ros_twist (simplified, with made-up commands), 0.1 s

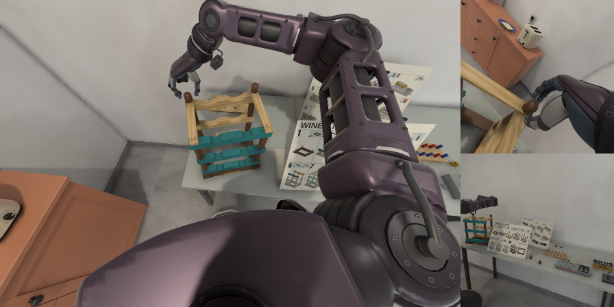R 513 23 307, -2 5 -100, 13 99 4, 37, tips 12 15 104, 20 64 105, 6 65 105, -8 34 55, -18 33 50. Base. Camera 113 -16 643, 44 -10 -89, -23 -97 0

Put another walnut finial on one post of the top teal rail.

twist: {linear: {x: -0.002, y: -0.052, z: 0.112}, angular: {x: 0.00, y: -0.05, z: -0.22}}
gripper: {position: 0.037}
thumb: {thumb_x: 0.000, thumb_y: 0.000, thumb_z: 0.000}
index: {index_x: 0.000, index_y: 0.000, index_z: 0.000}
middle: {middle_x: 0.000, middle_y: 0.000, middle_z: 0.000}
ring: {ring_x: 0.000, ring_y: 0.000, ring_z: 0.000}
little: {little_x: 0.000, little_y: 0.000, little_z: 0.000}
cmd_vel: {linear: {x: 0.000, y: 0.000}, angular: {z: 0.00}}
